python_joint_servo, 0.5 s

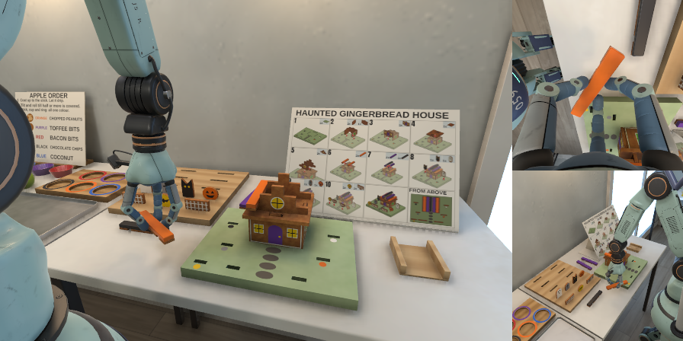R joints -7 18 138 5 21 33, 292 49 86, -6 4 -100, 85 -52 -7, 26, tips 0 -23 147, 17 11 146, -17 11 146. Torso joints 284. Base. Camera -130 -293 373, 90 27 -34, 28 -96 -2
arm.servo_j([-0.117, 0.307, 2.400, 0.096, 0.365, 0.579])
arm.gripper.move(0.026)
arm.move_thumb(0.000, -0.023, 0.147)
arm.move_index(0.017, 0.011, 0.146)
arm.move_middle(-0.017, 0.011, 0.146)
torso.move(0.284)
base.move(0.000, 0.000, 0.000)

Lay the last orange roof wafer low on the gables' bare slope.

arm.servo_j([0.209, 0.252, 2.220, 0.123, 0.604, 0.625])
arm.gripper.move(0.011)
arm.move_thumb(0.000, -0.020, 0.146)
arm.move_index(0.014, 0.008, 0.145)
arm.move_middle(-0.016, 0.008, 0.145)
